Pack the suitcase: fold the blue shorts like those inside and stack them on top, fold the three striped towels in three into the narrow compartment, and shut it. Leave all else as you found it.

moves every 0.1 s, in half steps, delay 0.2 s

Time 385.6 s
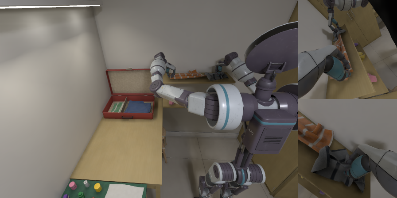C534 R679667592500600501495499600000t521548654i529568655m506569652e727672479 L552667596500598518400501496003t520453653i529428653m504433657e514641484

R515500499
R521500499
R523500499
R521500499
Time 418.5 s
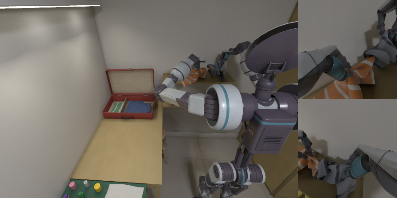C534 R681636590478596518496480598000t521549653i528569656m506569652e730668479 L624646598528591529476536410001t528457654i532433656m506438654e522647488

R508522500497502493500 L487484503482498508500
R506516499 L491490502488498506500
R502508498499500496500 L496496501493498503500
hold
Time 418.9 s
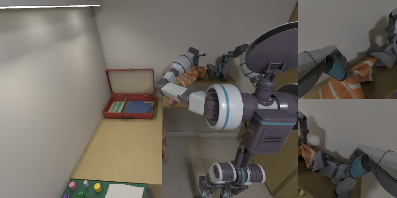C534 R683642590484597517496482598000t521549653i528569656m506569652e732670478 L620643598522597514477520405001t528458655i532434656m506439654e526640492

R500498500500500500500
hold
hold
hold
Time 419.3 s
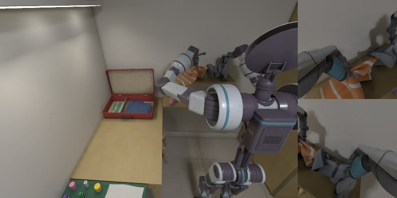C534 R683642590485597517496482598000t521549653i528569656m506569652e732670478 L620642598521597513477518404001t528458655i532434656m506439654e526640492

hold
L496500501
L492500500
L487500501
L484498500
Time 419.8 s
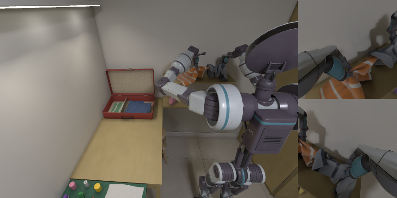C534 R683642590485597517496482598000t521549653i528569656m506569652e732670478 L620642598521597513477518404001t528458655i532434656m506439654e526640492

L483498502
L483500502
L485500501
L489500502
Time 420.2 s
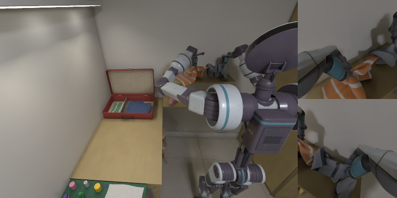C534 R683642590485597517496482598000t521549653i528569656m506569652e732670478 L617642599521597513477518404001t528458655i532434656m506439654e525640491

hold
hold
hold
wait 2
L492498500
